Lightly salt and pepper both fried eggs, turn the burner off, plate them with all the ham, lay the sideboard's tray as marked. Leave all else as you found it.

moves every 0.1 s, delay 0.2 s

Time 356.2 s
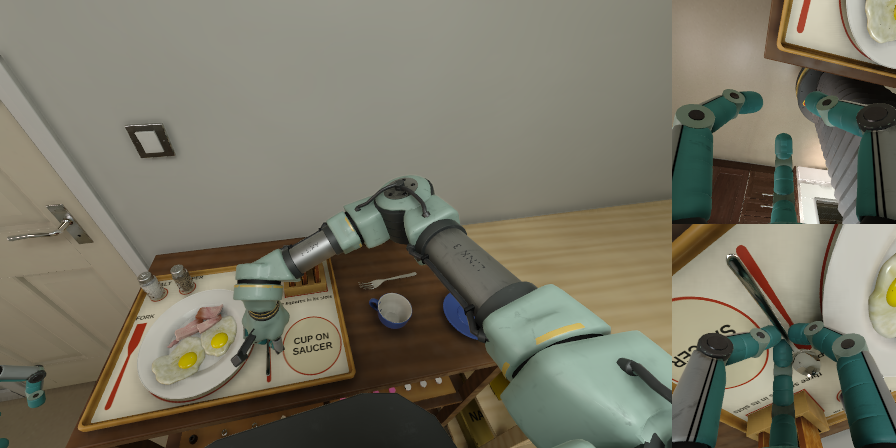C540 R461651323490599507436488576006t500488645i512506646m493503646e530565335 L381616276500600501560500580044t500530647i526485647m474485647e357557209 E485540

hold
hold
R502499499500499502500
R502501499500498505500
R503506499500498508500
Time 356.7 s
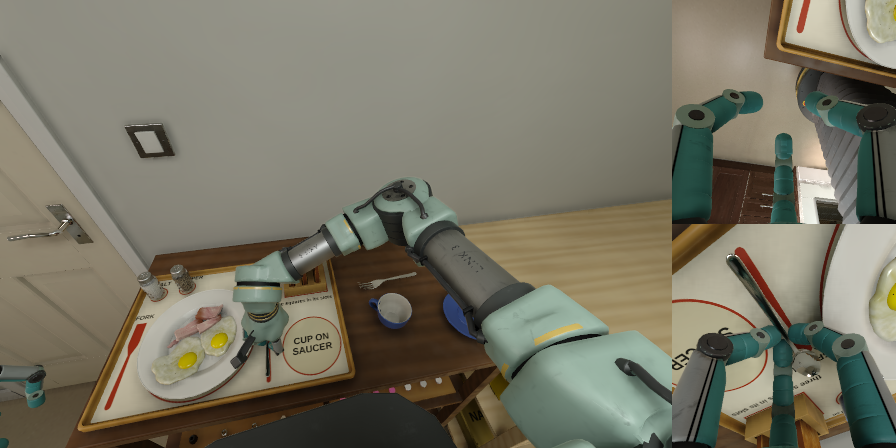C540 R461651323490599507436488576006t500488645i512506646m493503646e530565335 L381616276500600501560500580044t500530647i526485647m474485647e357557209 E485540

R503510499500498509500
R503513499500498508500
R502513499500499506500
R502511499
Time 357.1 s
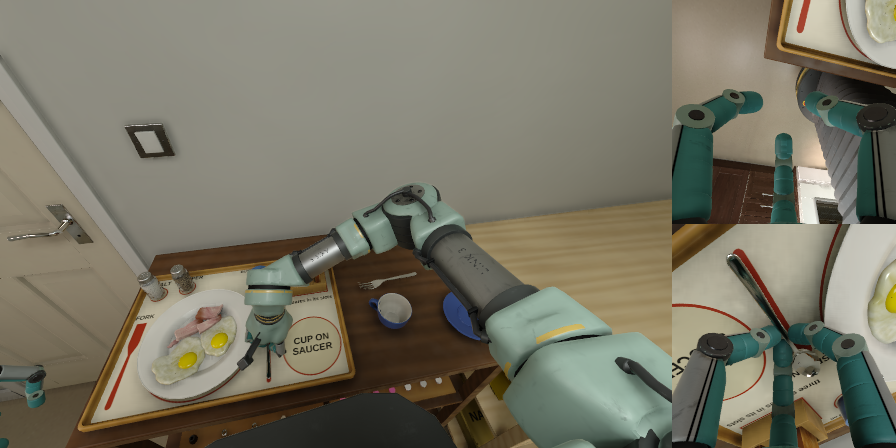C540 R461654323482598507435483574006t500488645i512506646m493503646e534568336 L381616276500600501560500580044t500530647i526485647m474485647e357557209 E485540

R501507499
hold
hold
hold
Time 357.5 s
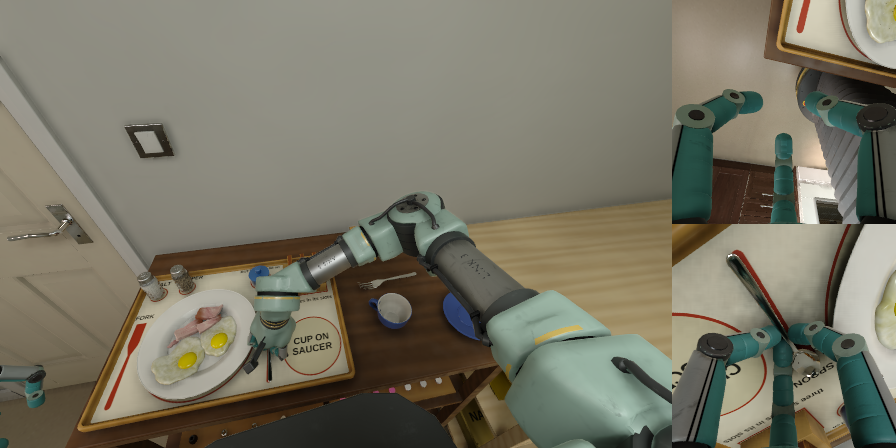C540 R461657323478597506435481574005t500489645i512506646m493503646e537572335 L381616276500600501560500580044t500530647i526485647m474485647e357557209 E485540

Rt500498500i501501500m499501500
hold
Ri501501500m499501500
Rt500498500i501501500m499501500
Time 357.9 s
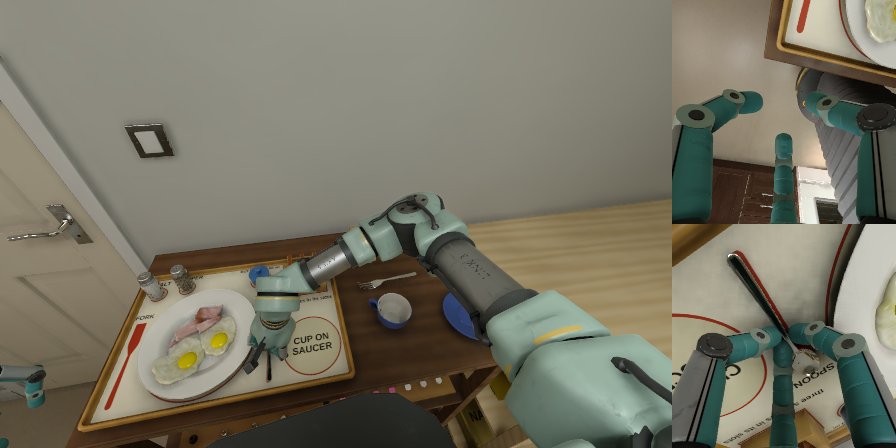C540 R461657323478597506435481574007t500488645i513507647m493503646e537573335 L381616276500600501560500580044t500530647i526485647m474485647e357557209 E485540

hold
Rt500498500i501501500m499501500
Rt500497501i501500500m499501500
Rt500497501i501500500
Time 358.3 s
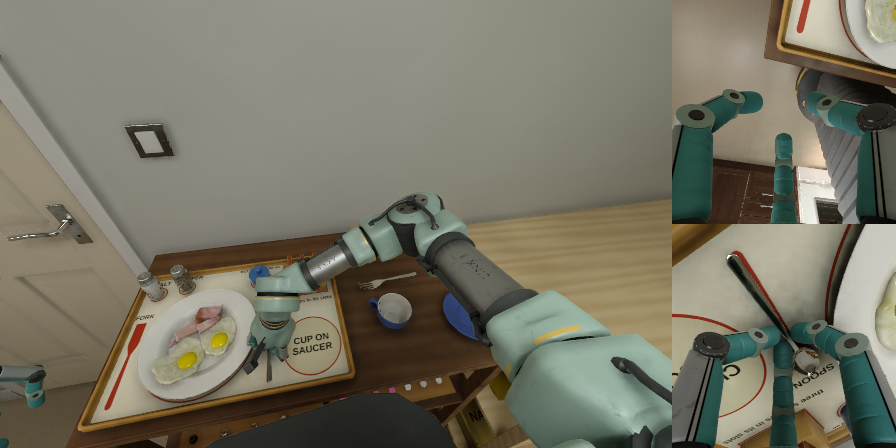C540 R461657323478597506435481574010t500487644i514508647m491504646e537573335 L381616276500600501560500580044t500530647i526485647m474485647e357557209 E485540

Rt500496501i501500500m499500500
Rt500496502i501501500m499500500
Rt500496502i501501500
Rt500497502i501501500m499501500
Ri501501500m499501500
hold
Ri502501500m496502500
hold
Rt500496502
R502499500m498501500
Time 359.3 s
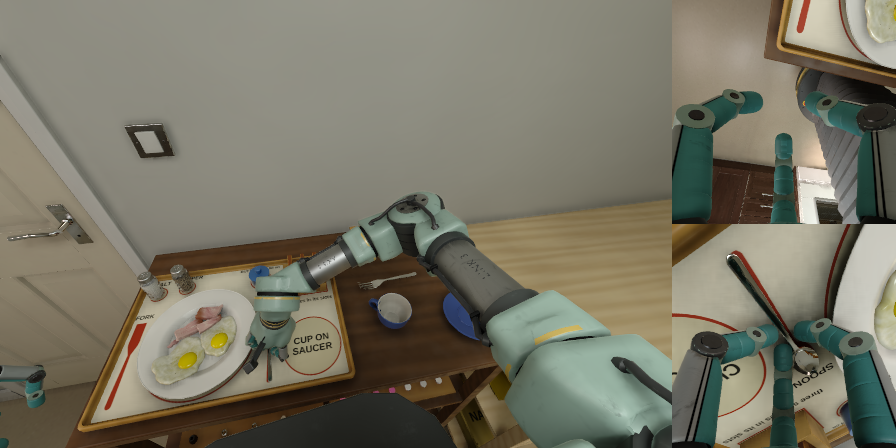C540 R461657323478597506435481574015t500485645i517509647m488506646e537572335 L381616276500600501560500580044t500530647i526485647m474485647e357557209 E485540

R502495499
R502488499t500496502
R502478499
R504468500t500499500m500501500
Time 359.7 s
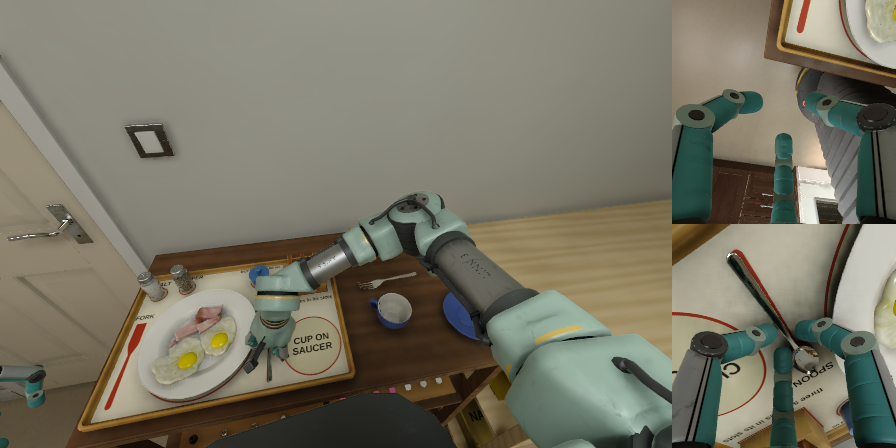C540 R461657323478597506435481574019t500484645i518510647m486507646e537572335 L381616276500600501560500580044t500530647i526485647m474485647e357557209 E485540

R511461501500503500500t500501500
R522459503499507499500m500501501
R537463505498513499500i500501500
R553470508497518499500e551483504
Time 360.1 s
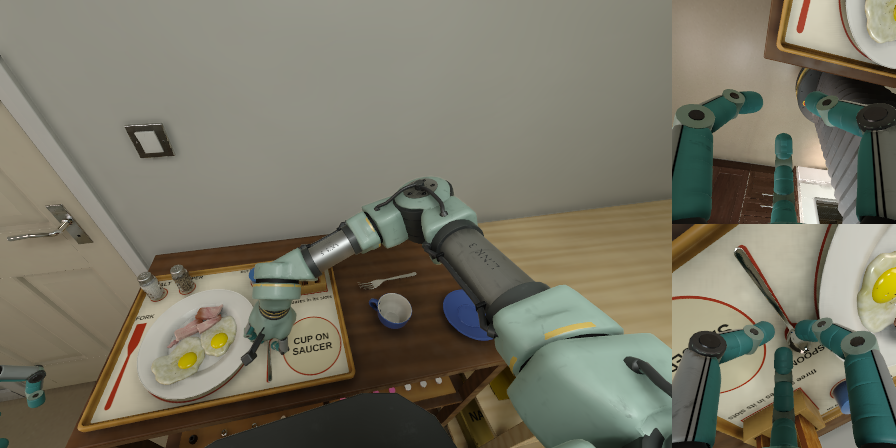C540 R463647323478597507437480575020t500482647i518510647m486508646e539566337 L381616276500600501560500580044t500530647i526485647m474485647e357557209 E485540

R566480510497522498500
R574490512496525498500
R578497513496526498500
R579501513496527498500
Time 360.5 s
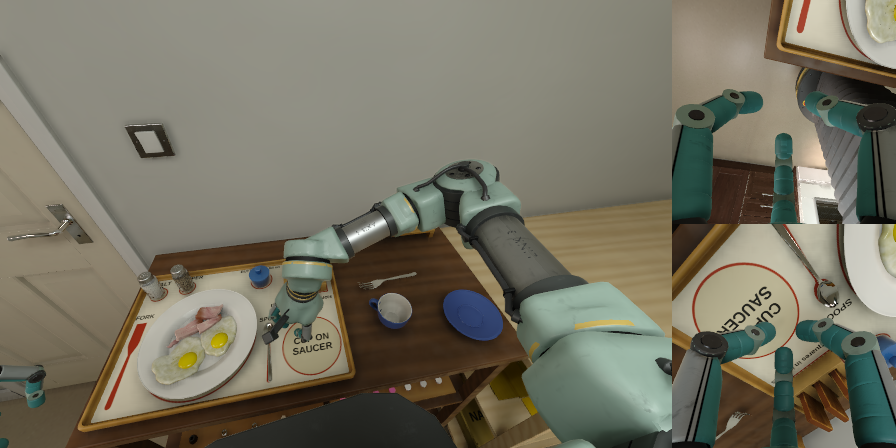C540 R480637326481598508453484587021t500483647i518511647m485508647e554559338 L381616276500600501560500580044t500530647i526485647m474485647e357557209 E485540

R579502512496527498500
R579502512496527497500
R579502512496527497500
R579502513496527497500
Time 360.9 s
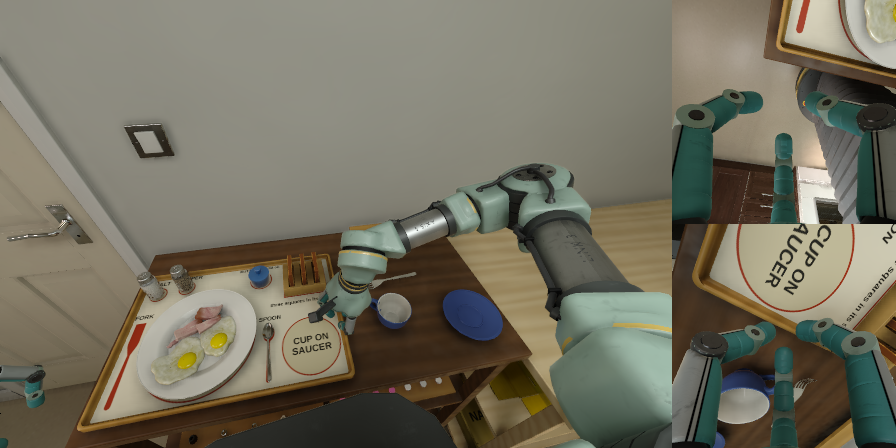C540 R506638331485599508482489598021t500483647i518511647m485508647e578558334 L380616276500600501560500580044t500530647i526485647m474485647e356557209 E485540

R579502513496527498500
R579502513496527498500
R579502513496527498500
R579502513496527497500
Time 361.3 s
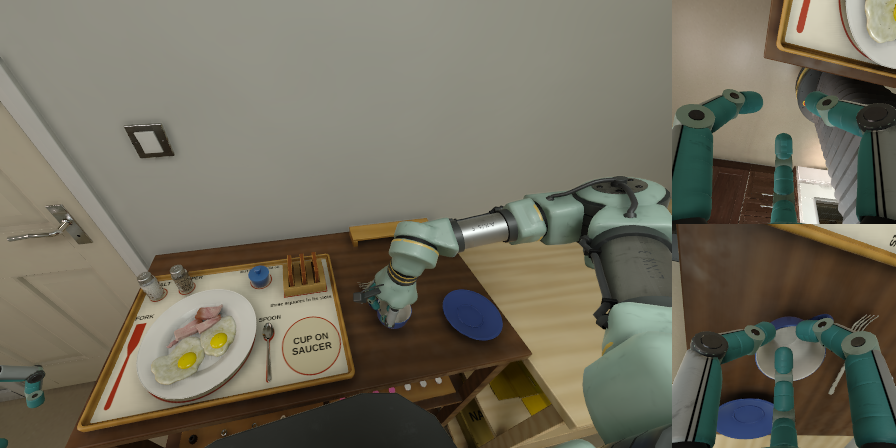C540 R532639335491599507513494599021t500483647i518511647m485508647e601558324 L380616276500600501560500580044t500530647i526485647m474485647e356557209 E485540

R579502513496527497500
R578502513496527497500
R577504513497527497500
R575507512497526497500
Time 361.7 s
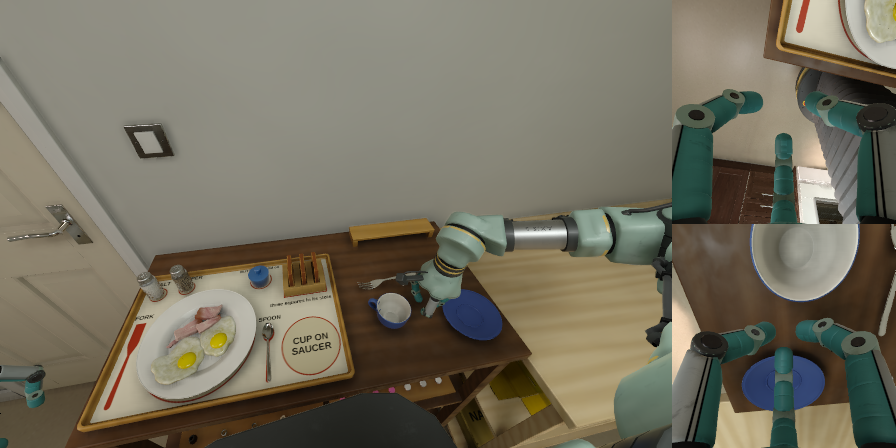C540 R558640340495600505543498590021t500483647i518511647m485508647e619558309 L380616276500600501560500580044t500530647i526485647m474485647e356557209 E485540

R568511511497523498500
R557514509497519498500
R540515506498514499500
R524514503499508499500
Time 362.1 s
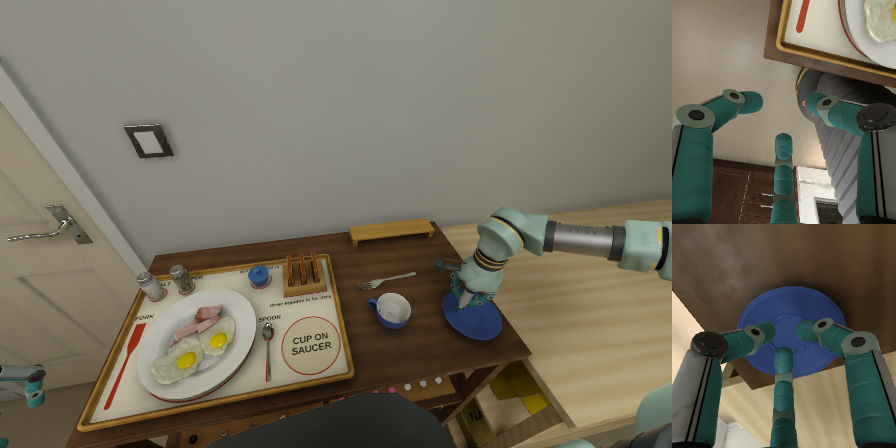C540 R583643345499600501567500574021t500483647i518511647m485508647e628558297 L380616276500600501560500580044t500530647i526485647m474485647e356557209 E485540

R511510501500504499500
hold
hold
hold
